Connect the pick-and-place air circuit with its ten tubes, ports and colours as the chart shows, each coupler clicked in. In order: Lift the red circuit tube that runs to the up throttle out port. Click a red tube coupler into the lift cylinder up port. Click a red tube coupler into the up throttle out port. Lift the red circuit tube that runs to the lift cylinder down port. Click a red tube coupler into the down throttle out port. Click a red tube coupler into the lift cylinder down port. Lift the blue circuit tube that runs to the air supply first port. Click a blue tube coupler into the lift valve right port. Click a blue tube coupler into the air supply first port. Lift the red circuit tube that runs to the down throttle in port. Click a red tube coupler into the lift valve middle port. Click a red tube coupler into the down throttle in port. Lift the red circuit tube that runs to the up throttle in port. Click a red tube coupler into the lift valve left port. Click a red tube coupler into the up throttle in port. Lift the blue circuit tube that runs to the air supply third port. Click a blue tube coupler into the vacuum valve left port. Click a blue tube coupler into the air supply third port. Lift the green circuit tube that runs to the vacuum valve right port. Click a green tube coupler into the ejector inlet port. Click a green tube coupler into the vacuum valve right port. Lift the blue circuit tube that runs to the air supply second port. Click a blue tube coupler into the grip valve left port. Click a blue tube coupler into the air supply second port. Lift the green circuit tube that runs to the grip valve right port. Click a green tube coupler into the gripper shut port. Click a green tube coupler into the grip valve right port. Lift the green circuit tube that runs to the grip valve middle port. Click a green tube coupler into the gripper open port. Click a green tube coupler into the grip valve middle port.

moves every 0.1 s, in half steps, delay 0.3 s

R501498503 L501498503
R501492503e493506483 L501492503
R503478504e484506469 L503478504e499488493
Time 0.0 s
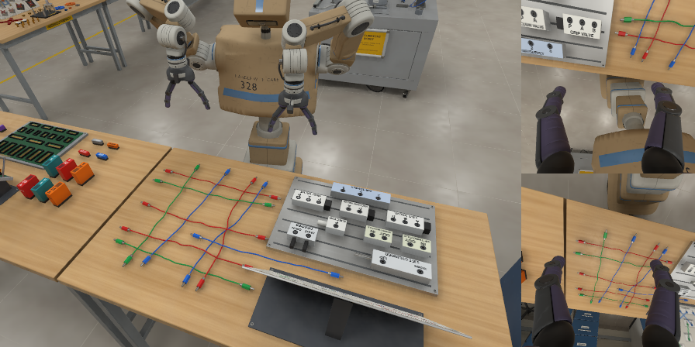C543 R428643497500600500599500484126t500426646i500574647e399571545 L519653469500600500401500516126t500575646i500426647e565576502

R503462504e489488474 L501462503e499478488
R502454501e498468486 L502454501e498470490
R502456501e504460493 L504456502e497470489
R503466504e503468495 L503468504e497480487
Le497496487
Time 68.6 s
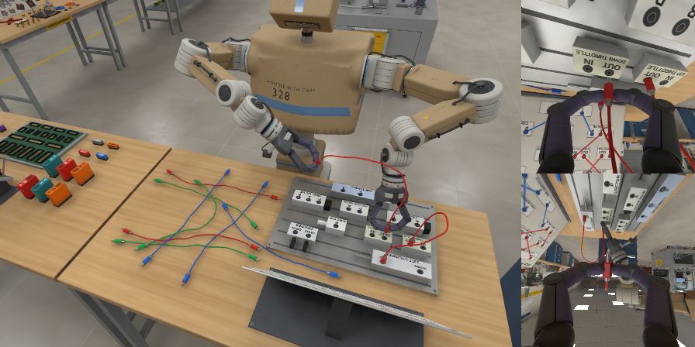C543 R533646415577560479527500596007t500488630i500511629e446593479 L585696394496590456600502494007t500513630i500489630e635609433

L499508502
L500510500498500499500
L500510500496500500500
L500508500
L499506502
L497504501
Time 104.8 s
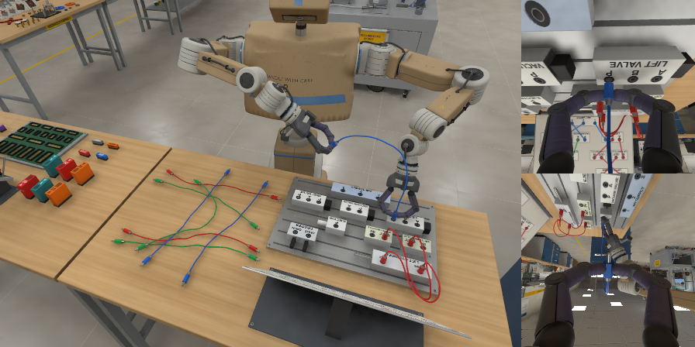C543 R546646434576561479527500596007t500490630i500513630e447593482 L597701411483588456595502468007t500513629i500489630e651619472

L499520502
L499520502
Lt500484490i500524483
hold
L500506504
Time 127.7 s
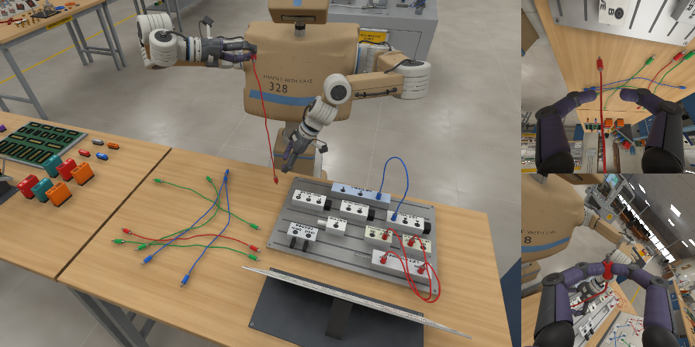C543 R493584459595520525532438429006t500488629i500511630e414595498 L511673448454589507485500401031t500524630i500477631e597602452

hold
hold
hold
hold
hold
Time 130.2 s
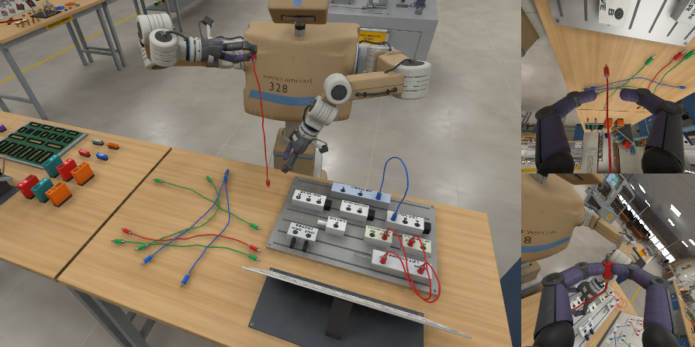C543 R493584459595520525532438429006t500488629i500511630e414595498 L511672448454589507485500401031t500524630i500477631e597602452

hold
hold
hold
hold
hold
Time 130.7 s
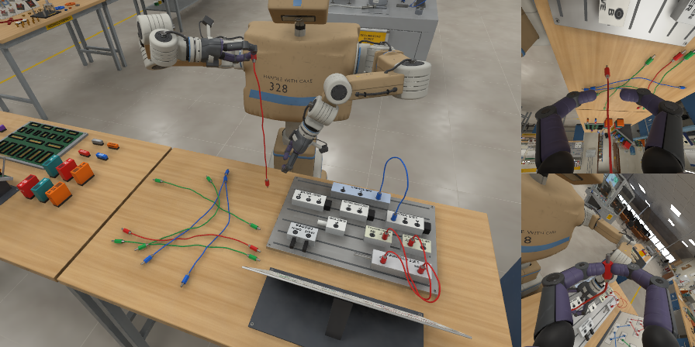C543 R493584459595520525532438429006t500488629i500511630e414595498 L511672448454589507485500401031t500524630i500477631e597602452

hold
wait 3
L495518504500498500500
L487538507502496501500
L482554509503494499500
L478564509504492497500
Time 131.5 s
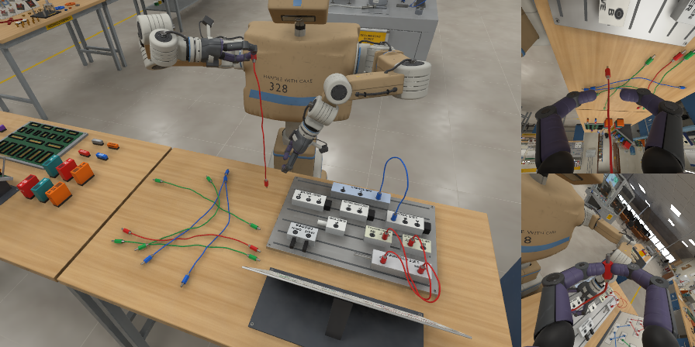C543 R493584459595520525532438429006t500488629i500511630e414595498 L511673448454589507486500401031t500524630i500477631e596603451

L470568510503492499500
L466564509501492498500
L466546509501494498500
L467532508
L472522506500498500500
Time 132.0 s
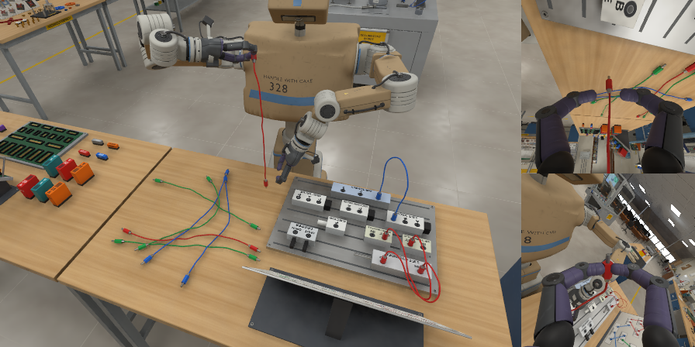C543 R493584459595520525532438429006t500488629i500511630e414595498 L504690449455589507491503400031t500524630i500477631e587615451

L478512504
L487504503
hold
hold
hold
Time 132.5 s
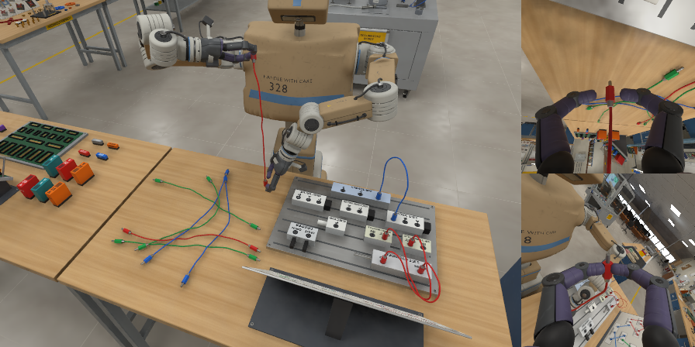C543 R493584459595520525532438429006t500488629i500511630e415595497 L496697451456590507494504400031t500524630i500477631e579619452

L498496499t500494500i500505500
L495496497
L496496500i500505500
Lt500498500i500505500
Lt500498500i500505500
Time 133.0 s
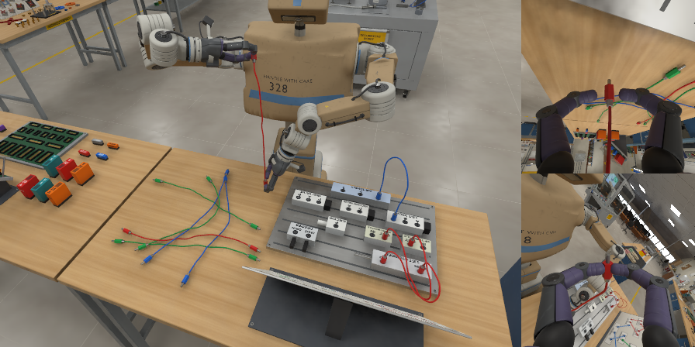C543 R493584459595520525532438429006t500488629i500511630e415595497 L495697450456590506494504400023t500520630i500480631e578619452

L502498501t500498500i500505500
Lt500497500i500505500
Lt500496500i500505500
Lt500496500i500505500
Lt500499498i500505497
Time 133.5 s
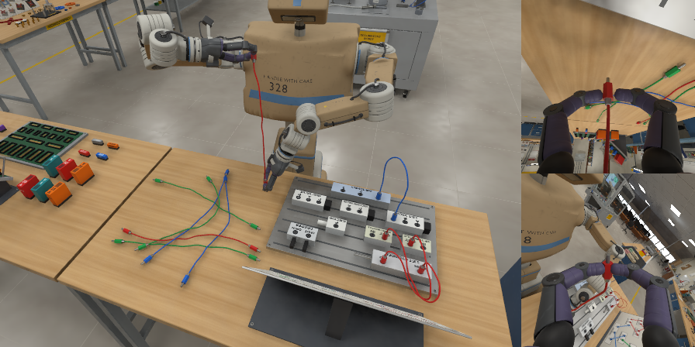C543 R493584459595520525532438429006t500488629i500511630e415595497 L494697450456590506494504400013t500516630i500487631e578619452

Lt500493494i500514490
Lt500487490i500522483
Lt500485490i500523483
Lt500484491
R504502505t500513492i500476481 L504492502i500524484
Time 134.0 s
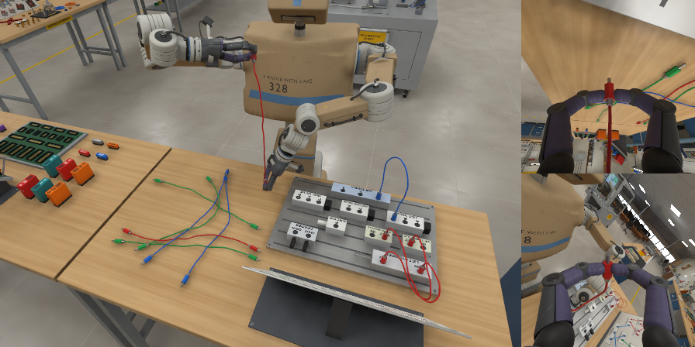C543 R493584459595520525532438429006t500488629i500511630e415595497 L494697450456590506494504400008t500514629i500490629e578619452

R505522503 L509472505t500484490
R509544500496500500500 L515450510500498500500i500524483e514466498
R518560496479494501500 L529432517498496499500e529448497
R530568490462488503500 L546422524497494496500e542444497
R542568488453484505500 L557416529497494496500
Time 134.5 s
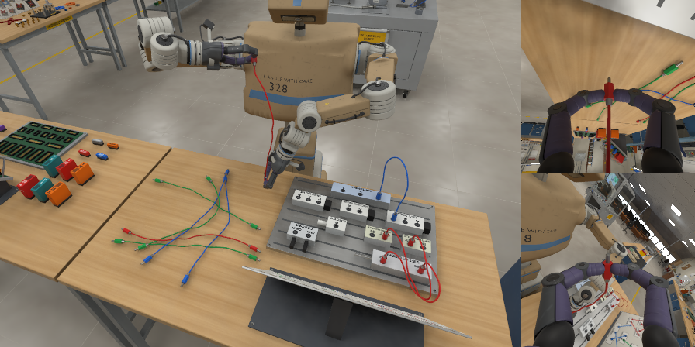C543 R493590459595520525532437429006t500488629i500511630e413599497 L496692451456589506495504400007t500514629i500490630e580615452

R546566485447482507500 L562414532499494497500
R545564483445482506500 L566416534499494497500
R546564481445482506500 L569418536499494497500
R548562482445484506500 L575426529500494496500
R549560483445484506500 L580432523500496496500
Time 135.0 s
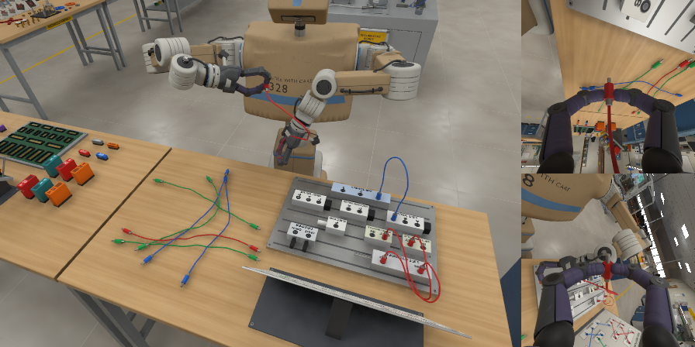C543 R503609454590535527543416468006t500488629i500511630e418597493 L510670458457590501501501400007t500514629i500490630e594600452

R550560481445484506500 L590438517499496497500
R550560481446484504500e532490485 L596448511499494497500
R550562481446482504500 L601456505500492496500
R548560482446484504500 L601466500502494496500
R549560480444484505500 L605474493501494498500e601506548
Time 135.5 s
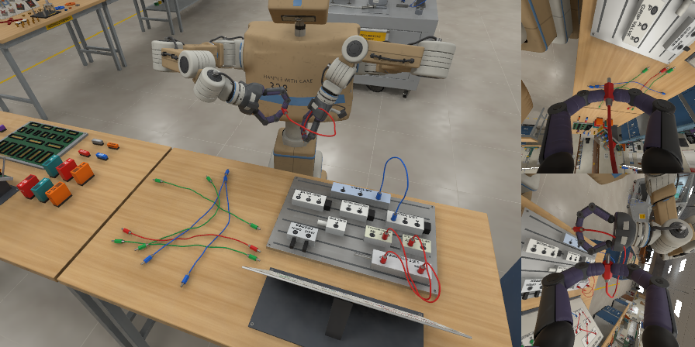C543 R515627448584551520548414519006t500488629i500511630e426595489 L533653462458591496507499400007t500514629i500490630e615590458

R549558480444484505500 L605480489501494498500e599506557
R549560483446484504500 L606486487501494498500e591508564
R548562482446484504500 L606490482501494498500e585514566
R548562482444484505500 L605496480501494498500e574522565
R546562481444484505500 L605502475501494498500e563522566
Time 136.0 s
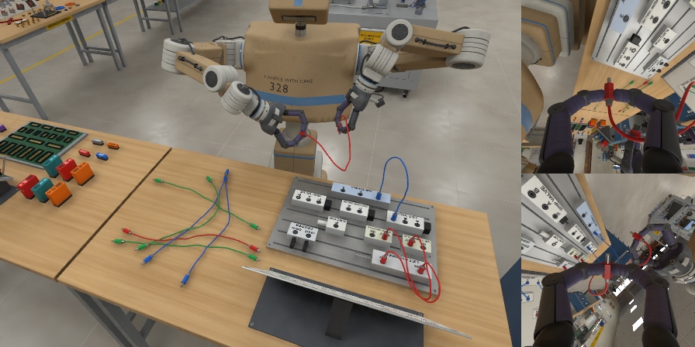C543 R528644442579561505543438565006t500488629i500511630e435595485 L561647459459591493513498401007t500514629i500490630e642591472

R545564483445484503500 L603508474501492498500e552522560
R541564485446484504500 L598510472499492497500e541520552
R534566486451486504500 L596518466498494499500e532524543
R528564490459488501500 L596526462500494500500e525530531
R516538495475494501500 L591538459500492500500
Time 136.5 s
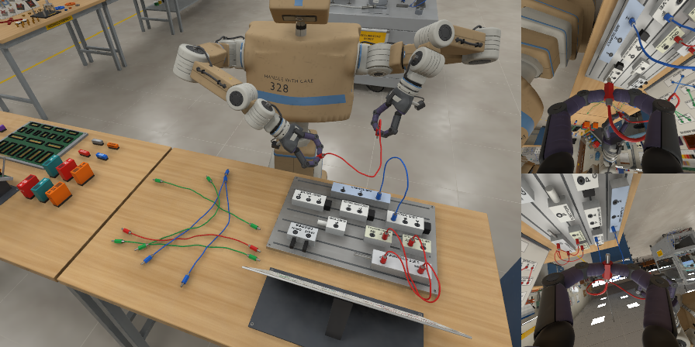C543 R541662436577563487531481593006t500488629i500511630e445599480 L588649452460591491519499402007t500514629i500490630e659597489

L581548456498492499500
L574558452498492499500
L561566451500492500500
L551576445500492500500
L541582442498492499500
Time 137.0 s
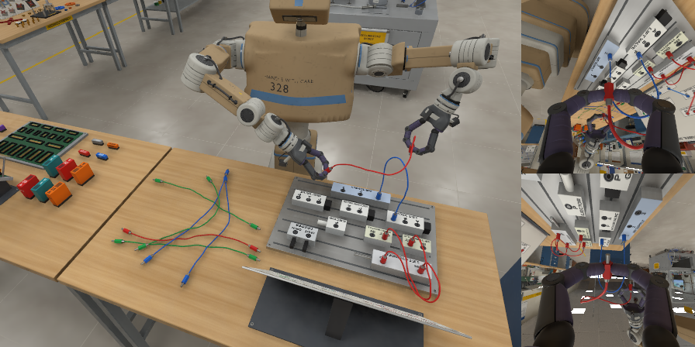C543 R545671434577561479526500597006t500488629i500511630e448605478 L611660440458590489525499403007t500514629i500490630e664606494

L527584442497492501500
L514582442497492501500
L497582440497492501500
L476576441496492503500
L458558451496492503500
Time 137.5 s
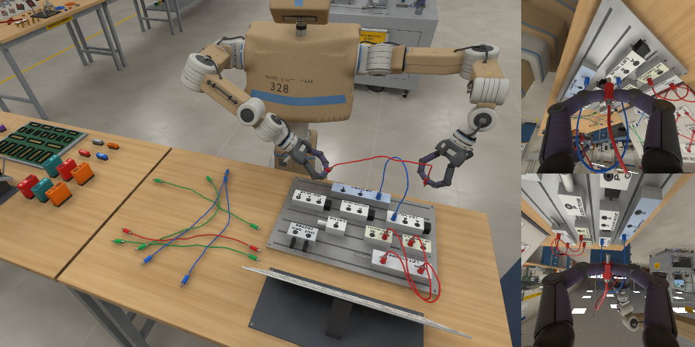C543 R545671434576561479526500596006t500488629i500511630e448605478 L620682424457589487531501405007t500514629i500490630e661609486

L446536465496494503500
L447518477
L458510485
L476504494
L491500500
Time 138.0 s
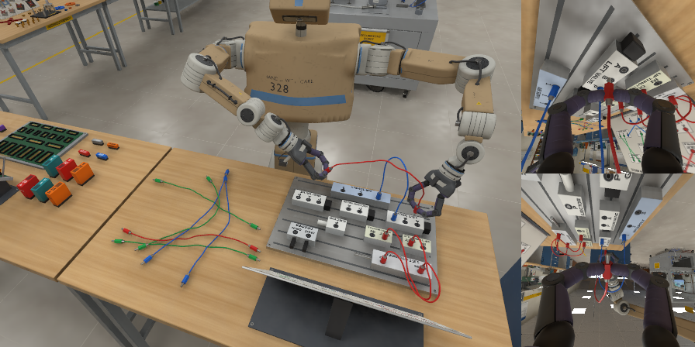C543 R545671434577561479526500596006t500488629i500511630e448604478 L609695412455588485535501406007t500514629i500490630e653613475

hold
hold
hold
hold
R496498503 L498496504
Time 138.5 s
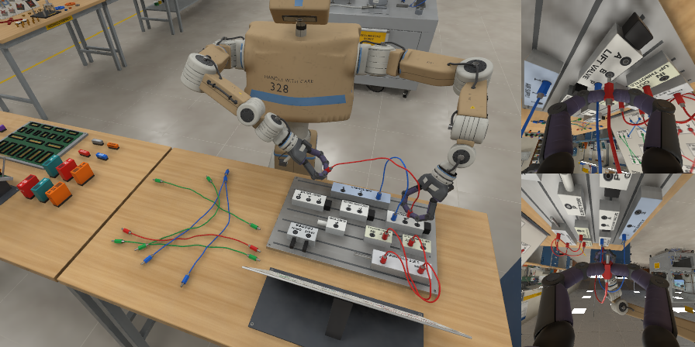C543 R545671434577561479526500596006t500488629i500511630e448604478 L606696411455588484535501406007t500514629i500490630e652613473

R493498501 L495496504
hold
R496496503
hold
hold
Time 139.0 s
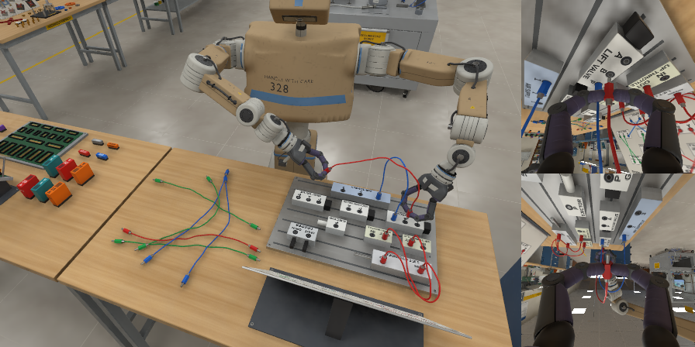C543 R544671433577561479526500596006t500488629i500511630e447605478 L606696411455588484535501406007t500514629i500490630e652614473

L496504500502500501500
L493512496503500504500
Rt500513493i500476480 L493512496
L496506500
L496502500500498500500
L496504503
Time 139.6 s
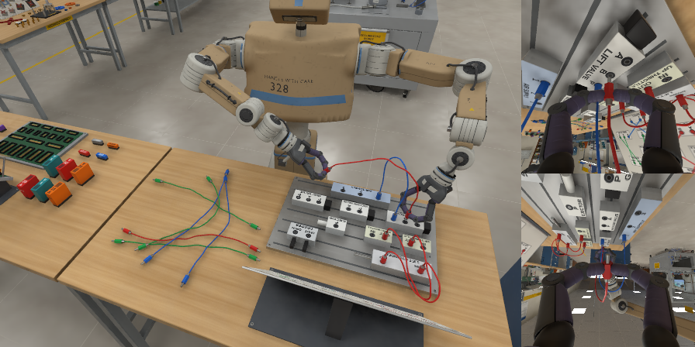C543 R544671433577561479526500596006t500488629i500511630e447605478 L605699410454587485535503406007t500514629i500490630e650615472

L498506504
L498506504
hold
L498502504
hold
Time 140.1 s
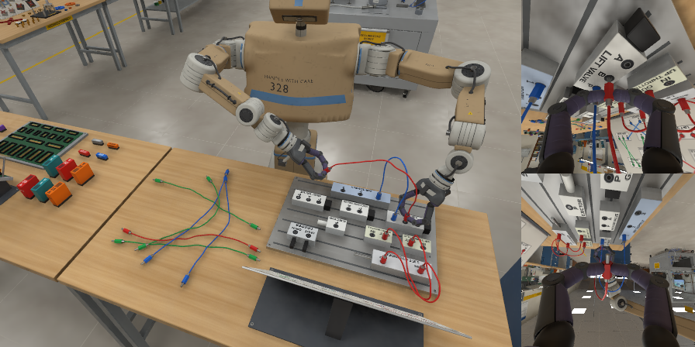C543 R544671434577561479526500596006t500487629i500510630e448605478 L605700410454587485536503407007t500514629i500490630e650616471

hold
hold
L500502504498500504500
L501506503498500508500
L501510503
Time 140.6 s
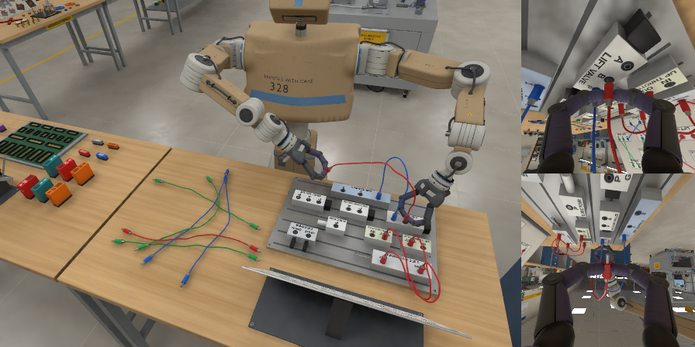C543 R544671434577561479526500596006t500487629i500510630e448605478 L605701410454587485536503407007t500513629i500489630e650616471

L498510504
L498514504
L498518504
L498520504
L498520504500500500500
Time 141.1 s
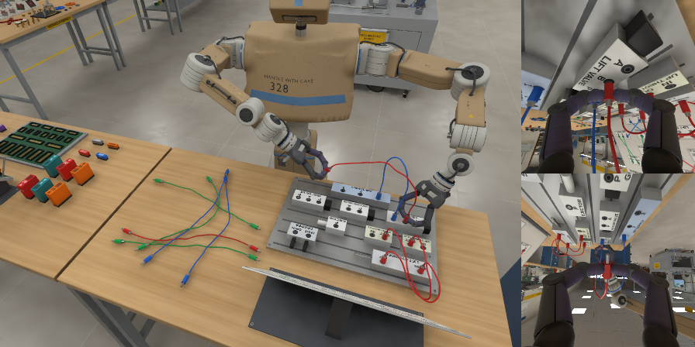C543 R544671434577561479526500596006t500487629i500510630e448605478 L605702409451585484536503407007t500513629i500489630e651617472

hold
hold
L498508504
L500504504
L500498504
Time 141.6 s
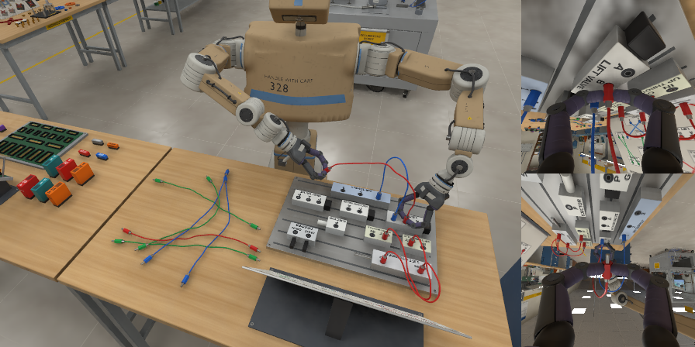C543 R544671434577561479526500596006t500487629i500510630e448605478 L605703409450585483536502407008t500513628i500489629e650618471

L500496504
L500496504
hold
hold
Lt500492495i500514492
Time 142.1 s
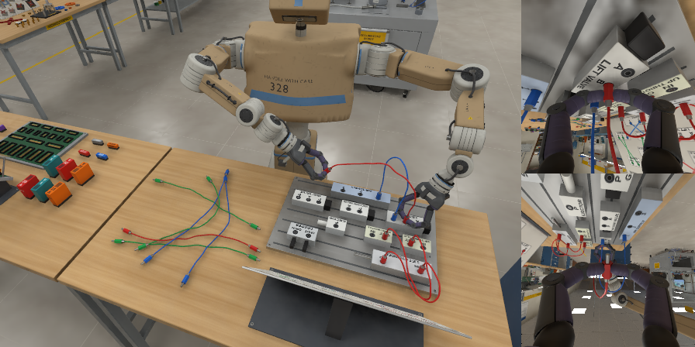C543 R544671433577561479526500596006t500487629i500510630e448605478 L605703409451585484536503407007t500513629i500489630e651618472

Lt500500499i500501500
Lt500502500i500498500
Lt500504500i500496500
Lt500510500i500489500
Lt500510501i500488500
Lt500505501i500492500
Li500497500
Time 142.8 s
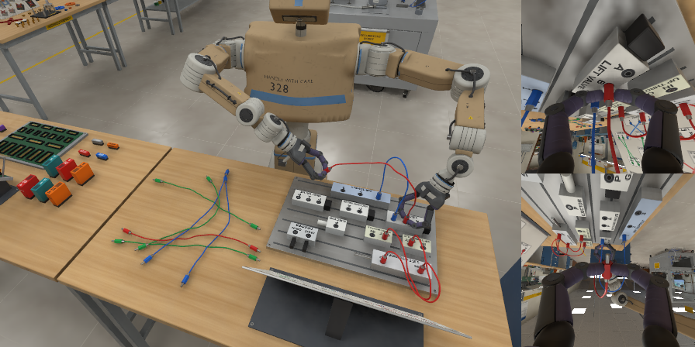C543 R544671433577561479526500596006t500487629i500510630e448605478 L605703410451585484536503407017t500519629i500485630e651618472

hold
hold
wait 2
L506484505
L520464510
L533442515502496501500
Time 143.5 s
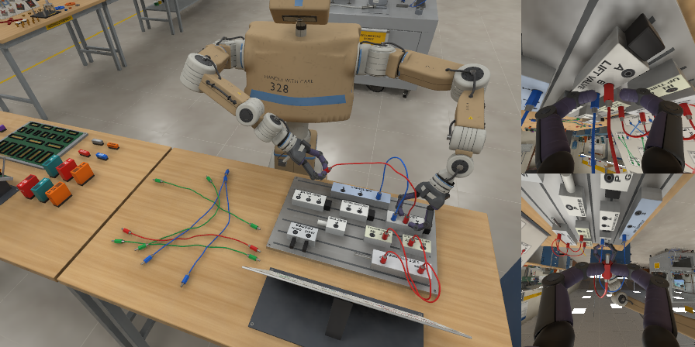C543 R544671433577561479526500596006t500487629i500510630e447605478 L605703410451585484536503407030t500524630i500477630e651618472

L544426520505488503500
L552414522510482507500
L553408523512478508500
L544400523513474509500
L526394524515474510500
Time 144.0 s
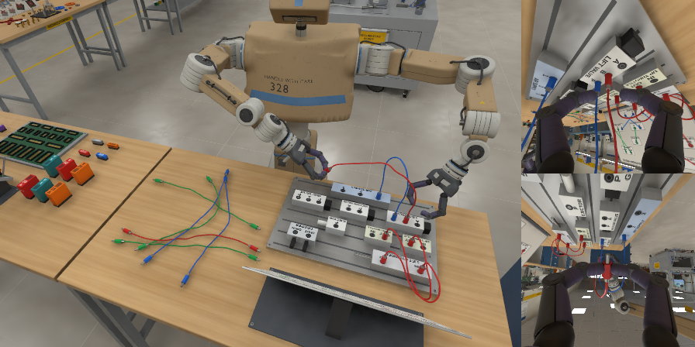C543 R544671434577561479526500596006t500487629i500510630e447605478 L615688413450585482543507410030t500524630i500477630e657613480

L500390522515474510500
L473394522513474509500
L445408524513476509500
L424420526515476510500e496474503
L409438528512476511500
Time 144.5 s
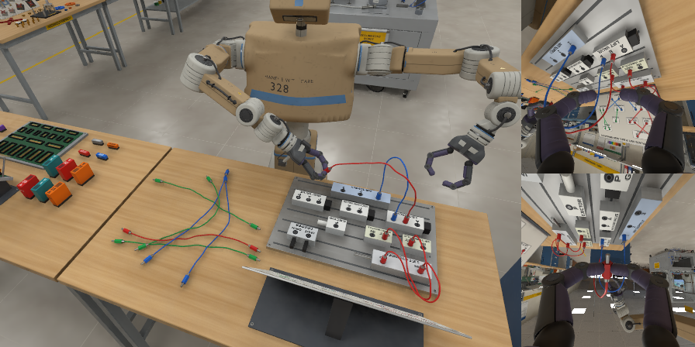C543 R544671433577561479526500596006t500487629i500510630e447605478 L619661418447582479562521424030t500524630i500477630e661607487

L400458529511476513500
L396476532511476513500
L391486534511476513500
L388496535512476515500
L391502534511476517500
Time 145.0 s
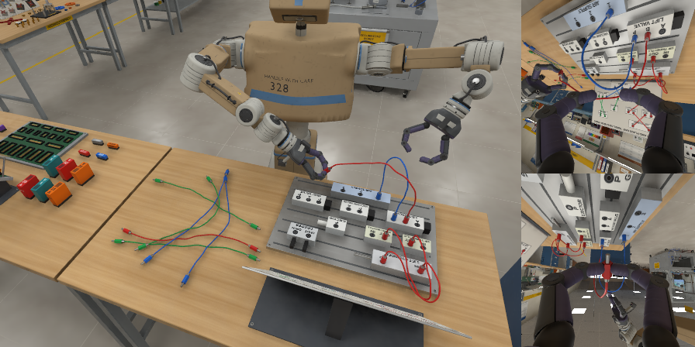C543 R544671434577561479526500596006t500487629i500510630e448605478 L596648425445580476575534443030t500524630i500477630e661604488

L391508534511478517500e481488472
L393518533510478516500e474486464
L397530530509478518500e466494456
L407544524511480519500
L421550513510484516500
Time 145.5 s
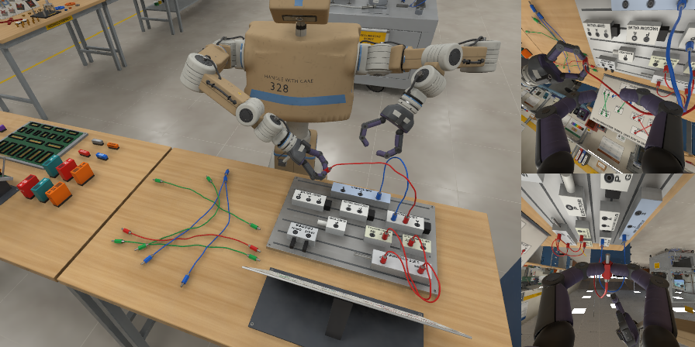C543 R544671434577561479526500596006t500487629i500510630e448605478 L568650433442576471580549465030t500524630i500477630e656601481

L439548500505488512500
L462534496503494508500
L482514500
hold
hold
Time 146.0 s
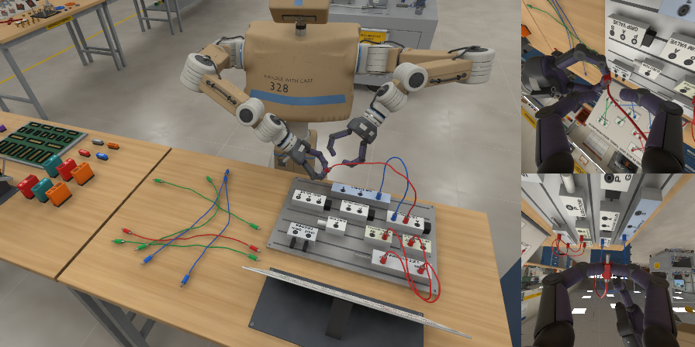C543 R544671433577561479526500596006t500487629i500510630e448604478 L550662435437571468578559479030t500524630i500477630e647604470

hold
L488510496
L479520494501500503500
L475524492500500504500
L477522493500500504500
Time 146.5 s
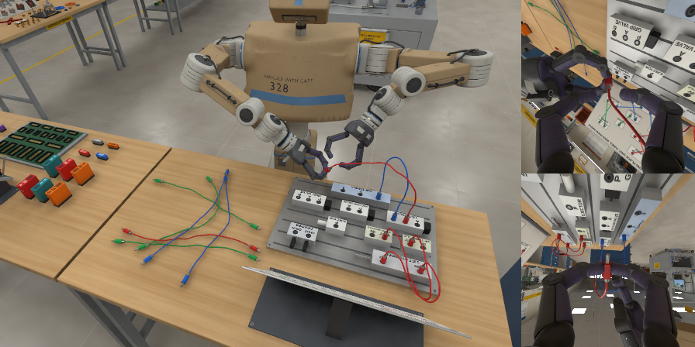C543 R544671434577561479526500596006t500487629i500510630e448604478 L548663435437571468577560479030t500524630i500477630e646605469

L480518494
L483514498
L491506500
hold
hold
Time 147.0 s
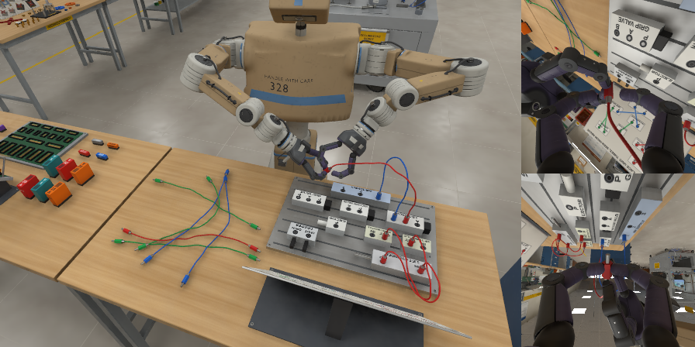C543 R544671433577561479526500596006t500487629i500510630e448604478 L543669432435569469576562480030t500524630i500477630e642609465

L498498504
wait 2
L499494502t500494500i500505500
L502494501
L502494501t500495500i500505500
Lt500497500i500505500
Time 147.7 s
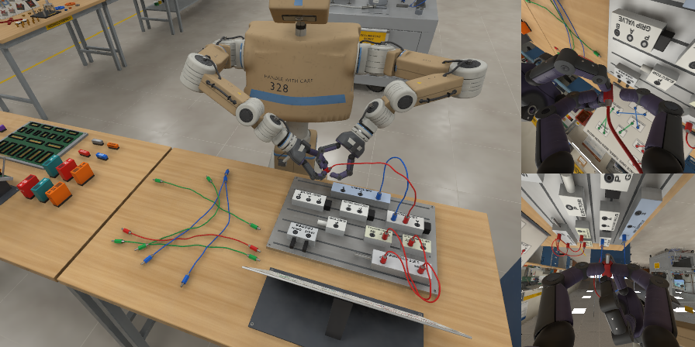C543 R544671433577561479526500596006t500487629i500510630e448604478 L543669432435569469576562480028t500522630i500478630e641609465

Li500505500
Lt500498500i500505500
Lt500497500i500505500
Lt500496500i500505500
Lt500496500i500499500
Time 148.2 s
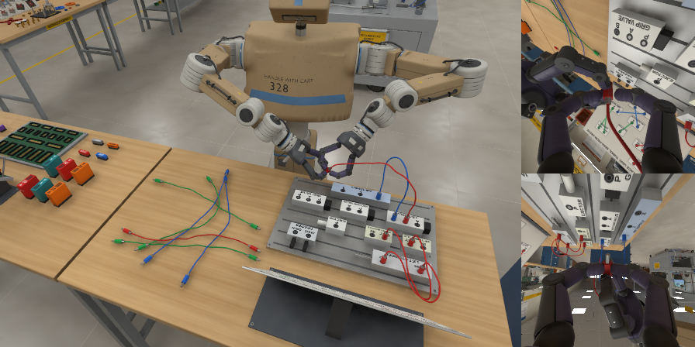C543 R544671433577561479526500596006t500487629i500510630e448604478 L543669432435569469576562480014t500516630i500486630e642609465

Lt500498498i500505497
Lt500492494i500515491
Lt500487490i500523484
Lt500486490i500524483
Lt500485490i500525483
Rt500510495i500481485
Rt500503499i500493496
Rt500499500i500501500
Rt500497500i500503500
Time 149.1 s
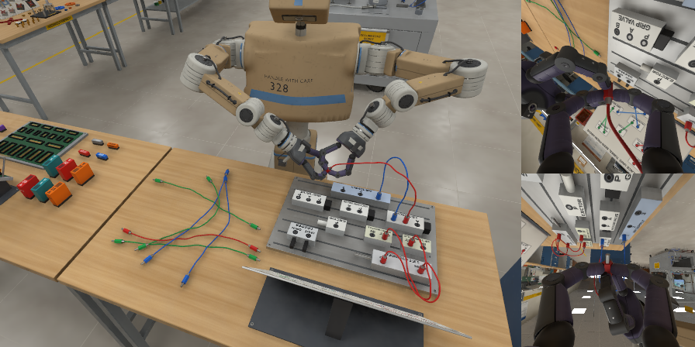C543 R544671433577561479526500596006t500487629i500510630e448604478 L543669432435569469576562480007t500513630i500489630e642609465

Rt500495500i500505500
Rt500490501i500510500
Rt500494500
hold
Ri500502501
